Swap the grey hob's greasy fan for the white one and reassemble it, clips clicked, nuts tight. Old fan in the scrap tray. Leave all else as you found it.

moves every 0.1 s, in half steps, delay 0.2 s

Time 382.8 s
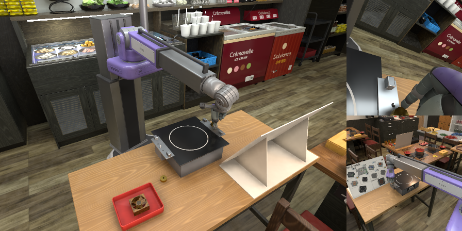C533 R546636449500600500506500600019t515522622i515574623m506537587r492532578l482532570e534584442

R497498501500502500500i501492499
R499498502500504500500t500504500i500502500
R498498499500504500500t500504500
R498498499500504500500t500504500
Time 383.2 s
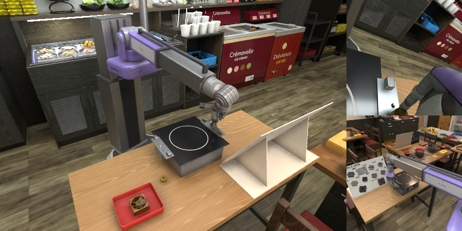C533 R546636449500600500507500600011t515526622i516567623m506537587r492532578l482532570e534584442

R497498501500504500500t500505500i500502500
R499498502500504500500t500505500i500502500
R499498502500510500500t500502499i500499500
R499498502500524500500t500507497i500494499m500499498r500499498l501500499
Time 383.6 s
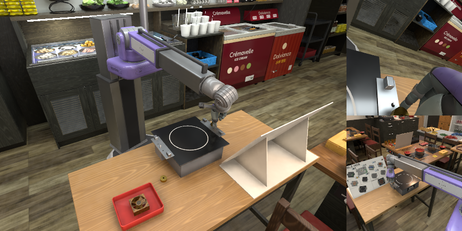C533 R546636449499600500510500600009t515530622i515570623m506537587r492532578l482532570e533584442

R496498503498546499500t501512495i501489498m500498496r500499496l501499496
R496498503498576499500t501511496m500498496l502499496
R496496503498600499500t502512496i501490498m500498496r500499496l502499496
R497496501501614498500t502513496m500498496r500499496l502500496
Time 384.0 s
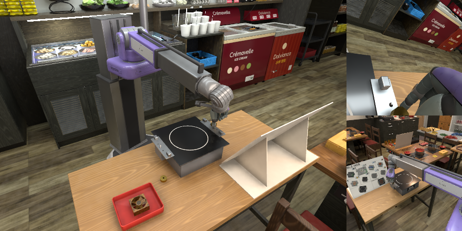C533 R546637449499600500530501595006t514531621i516568622m506535584r492531576l482532568e529584442

R499496502499616497500m501498496r500499496l501499496
R499496502499616497500m501499496r500499496l501499496
R499496502498618499500t502513496m500499496r500499496l500499496
R499498502498618499500m500499496r500499496
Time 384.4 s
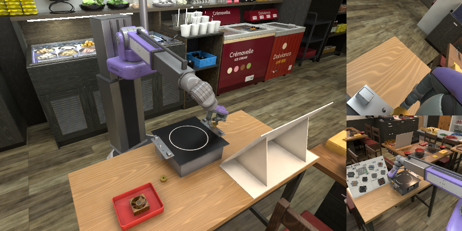C533 R546637449499600500587501550005t515530622i516567622m507533580r492530572l484531562e513584451

R499496502496618498500m500499496r500499496
R499496502496616498500m500499496r500499496l500501499
R499496502496616498500
R502498501497616501500m500500497r500500497l500501499
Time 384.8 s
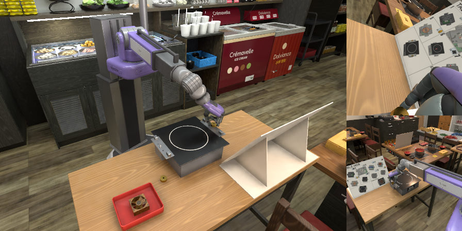C533 R546637449499600501594501465004t515531622i515567622m507532574r492528567l483530558e505583475

R502496501497616501500
R502496501497618501500
R501496498495618502500t503513496m500500498r500501497
R501496498496616503500
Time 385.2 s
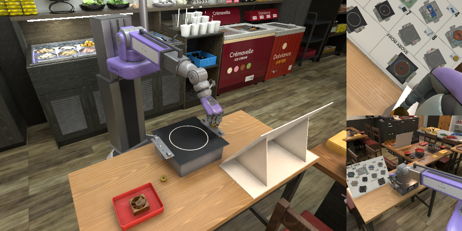C533 R546637450500600502552502414004t514531622i515567622m507532572r492528565l483531557e511583488

R501496498496616503500
R499496497496618503500
R499496497498618504500
R499496497499618502500
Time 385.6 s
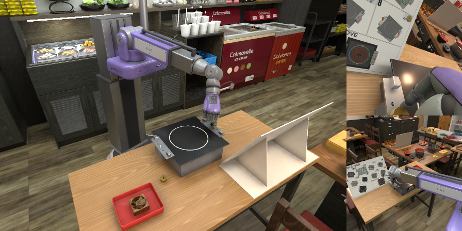C533 R546637450501600501477501403004t515530622i515567622m507532570r493529564l483531557e527583494

R499496497499618502500
R499496497501618503500
R499496497501612503500
R497496496501596503500
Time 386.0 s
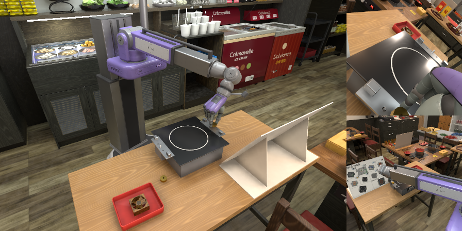C533 R546637450501600499415501447004t515530622i515567622m507532570r493529564l483531557e546584486

R496496498501572503500
R496496498502542501500
hold
R496496498502504501500
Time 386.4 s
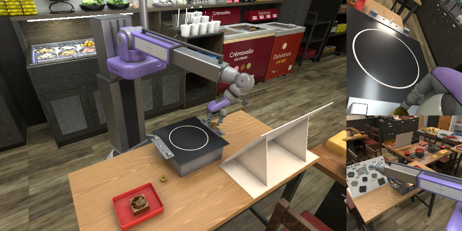C533 R547637449500600499400500504004t514531622i515567622m507532570r493529564l483531557e556584469

hold
hold
R496496500500494500500t503512496i501491499
R496496500500484500500t502505499i501496500r500500499
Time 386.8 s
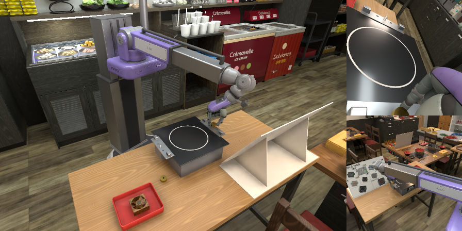C533 R547637449500600500400500506004t514531622i515567622m507532570r493529564l483531557e556584468

R496498498500464500500t500499500i500500499r500500501
R496498498500440500500i500501500r499500500
R496498500500410500500r500500499
R496498503500388500500t500499500i500501500r500500499
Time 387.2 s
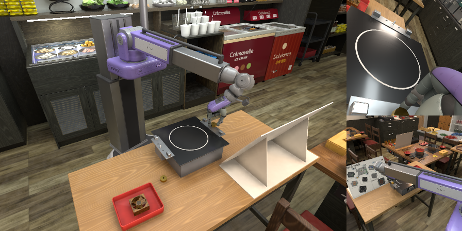C533 R547637449500600500400500490006t515529622i515568622m507532570r493529564l483531557e555584471

R496496503500378500500t500499500i500502500
R496496503498374499500t499498500
R497496501498374499500i500501500
R497496501498374499500i500499500
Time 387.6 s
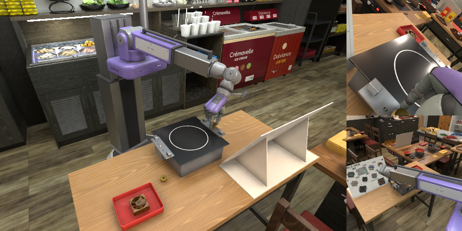C533 R546637449500600501440501420009t515527622i515570623m507532570r493529564l483531557e541584489

R497498501499374497500i500498500
R496498500499376497500i500498500
R496496500499378497500t500498500i499500500m500500504r500500503l500500503
R497496501499384497500t500496500i500502500m500501506r499501506l500500505
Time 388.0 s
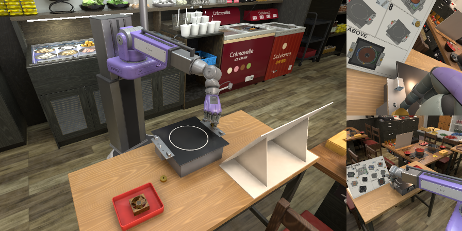C533 R546637449499600501509501400010t515526622i515569623m507532570r493529564l483531557e526583494

R496496498500384496500
R496498498500382496500i500502500m500501503r499501505
R497496496500380496500i500502500m499502509r499502504l500500505
R501496498502376496500m499502508r500501503
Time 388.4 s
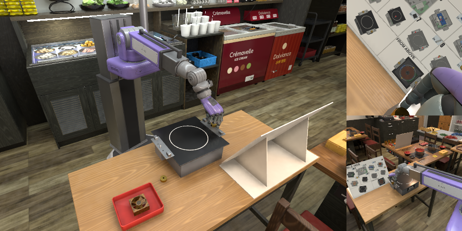C533 R546637450498600500576502435014t515522622i515571623m507533575r492530570l483531561e510583486

R501496498504374497500m499502506r500501503
R500496500504374497500m500501503r500500502l500501502
R498496499503376499500m500501503r500500502l500501502
R498496499503374499500m500501503r500500502l500501502
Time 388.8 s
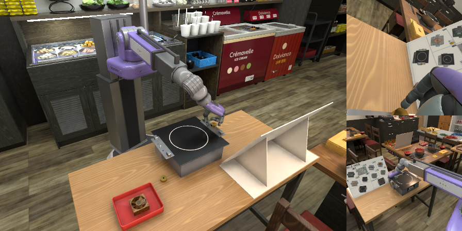C533 R546637449499600499599501512017t515522622i515573623m506535583r492531575l482531566e506583467

R498498499503374499500r500500502l500501502
R500498500504374500500m500501501l500501504
R500498500504388502500r500500501
R500496500504406502500l500500502
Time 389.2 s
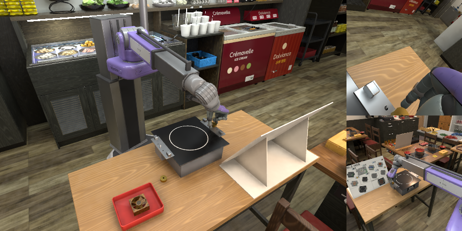C533 R546637449501600499550501587017t515522622i515573623m506536586r492531577l482532569e522584445

R500496500502438501500
R497496501501470503500
hold
R497498501
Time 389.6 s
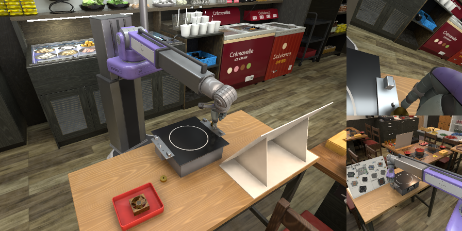C533 R546637449500600500507500600017t515522622i515573623m506536586r492531578l482532570e533584442

R500498500500500500500
Rt501503500
Rt501506500i500498500
R497498501500502500500
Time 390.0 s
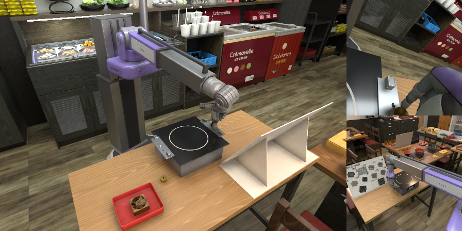C533 R546637449500600500506500600017t515522622i515573623m506536586r492531578l482532570e534584442

R497498501500504500500t500505500i500498500
R497498501500504500500t500504500
R497498501500504500500t499504500i499499500
R497498501500504500500t500499500
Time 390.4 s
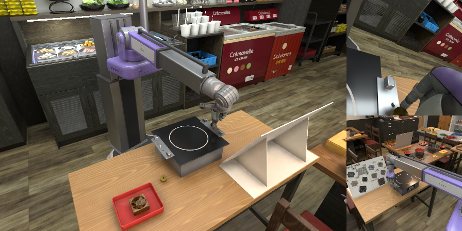C533 R546637449500600500508500600010t515529622i516571623m506536586r492531578l482532570e534584442

R497498501500506500500i500498500
R499498502500510500500i500498500
R499498502501524498500i500497500
R497498501499544497500t500502499i500501500
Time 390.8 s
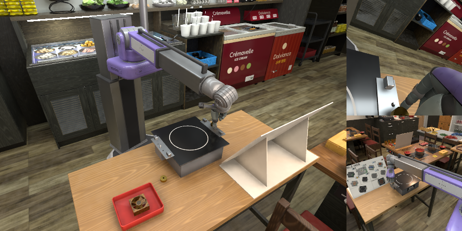C533 R546637449499600500512500599010t515528622i515569623m506536586r492531578l482532570e532584442

R497498501498576499500t501507498i501496499m500500499r500500498l501500500
R496498503500600500500t501512496i501491498m500498496r500499496l501499497
R496496503500614500500t502514496i502488498l502499496
R496496503499616497500m500498496r500499496l502499496
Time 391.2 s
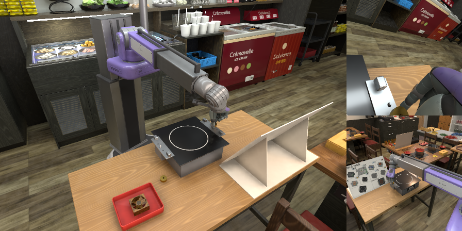C533 R547637449499600500546501589008t515529622i515568622m506536586r492531578l482532570e526584443

R497496501498618499500t503513496m500498496r500499496l502500496
R498496504498618499500m500498496r500499496l501499496
R499496502498618499500m500499496r500499496l501499496
R499496502496616498500t504513496m500499496r500499496l500499496
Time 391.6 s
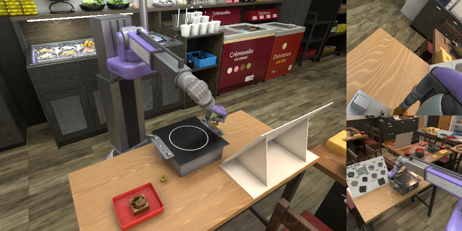C533 R546637449499600501595501532005t514530621i516566623m506533581r492530573l484531564e510584455

R499496502496616498500i500491498m500499496r500499496
R499498502496616498500m500499496r500499496
R501498503496616500500m500499496r500499496l501501498
R501496503497616501500
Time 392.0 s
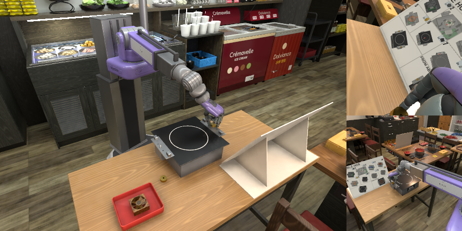C533 R546637449499600502585501448004t514530622i516566622m507532575r492528568l483530559e506583480

R502496501497616501500m500500497r500500497l500501499
R502496501497616501500
R501496498496616503500
R501496498496618503500m500501498r500501497
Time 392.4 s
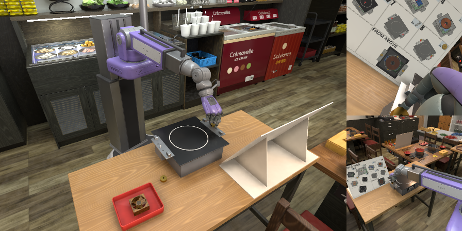C533 R546637449500600502534502406004t514530622i515566622m507532572r492528566l483531557e514583491

R501496498496618503500
R501496498498618504500
R499496497498618504500
R499496497499618502500
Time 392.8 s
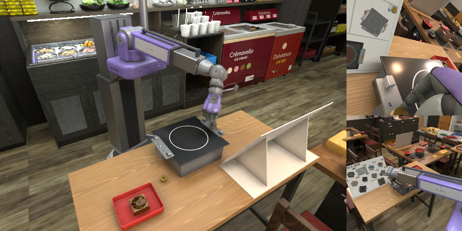C533 R546637450501600500459501409004t514530622i515566622m507533570r492529564l483531557e532583493

R499496497501618503500
R499496497501612503500
R499496497501596503500
R497496496501572503500
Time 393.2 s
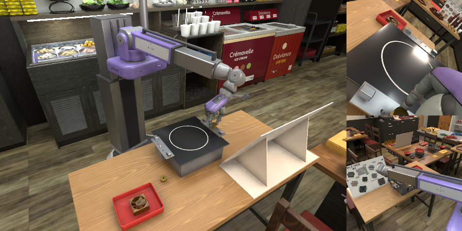C533 R546637450501600499404501473004t514530622i515567622m507533570r492529564l483531557e553584477

R496496498502542501500
hold
Rt505513496l501500500
hold
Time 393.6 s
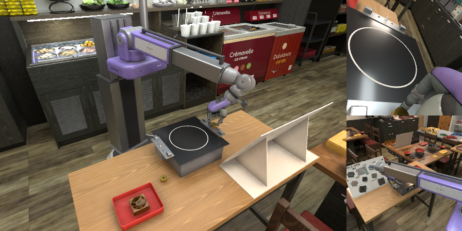C533 R547637449500600499400500506004t513531622i515567622m507533570r492529564l483531557e556584469

Rt505512496i501492498
R496496498500496500500t502505499i500496500r500500499
R496496498500490500500t499500500i500501500r500500501l500500501
R496496498500470500500t500499500r500500501
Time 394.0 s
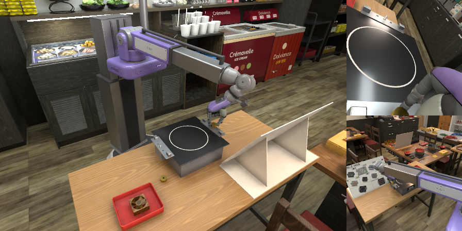C533 R547637449500600500400500505005t514530622i515567623m507533570r493529564l483531556e556584469

R496498498500446500500r499500500
R497498501500418500500t501500500i500501500r500500499
R497498501500396500500t500499499i500502500
R496498503500380500500t499497499i500503500
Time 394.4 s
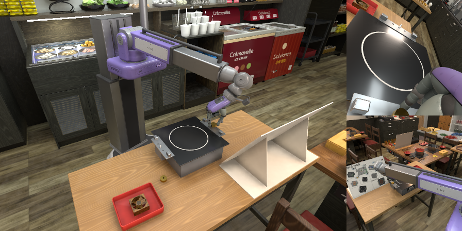C533 R546637449500600500402500481008t514528622i515569622m507533570r492529565l483531557e555584473

R496496503500374500500i500502500
R496496503498374499500t500497500m500500503r500500502l500500502
R497496501498376499500t501496500i500501500m500502506r499500503
R497498501499376497500t501497501m500502508r499501509l500500508
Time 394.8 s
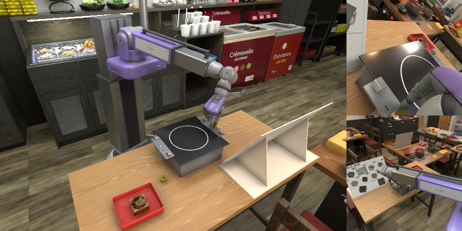C533 R546637449499600501444501417012t513525621i515571623m507533570r493529565l483531557e542584488

R497498501499374497500m500502511l500500505
R497496501499378497500i500501500l500501509
R496496500497382496500t501500500m500501504r499502505
R496496498500384496500m499501503r500501503l500501503
